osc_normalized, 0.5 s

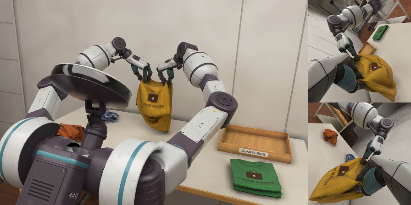R 959 61 1124, 40 10 -91, 3 99 12, 0, tips 20 44 154, 31 63 155, 5 64 154. L 961 198 1124, 40 -10 -91, -4 99 -13, 0, tips 21 -43 155, 29 -63 155, 5 -63 155. Base. Camera -500 -500 1487, 88 38 -30, 40 -91 3

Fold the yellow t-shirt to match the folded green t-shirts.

[-0.001, -0.109, -0.281, 0.018, 0.111, -0.004, 1.00, 0.000, 0.000, 0.000, 0.000, 0.000, 0.000, 0.000, 0.000, 0.000, -0.005, -0.107, -0.280, -0.020, 0.119, 0.000, 1.00, 0.000, 0.000, 0.000, 0.000, 0.000, 0.000, 0.000, 0.000, 0.000, 0.000, 0.000, 0.000]
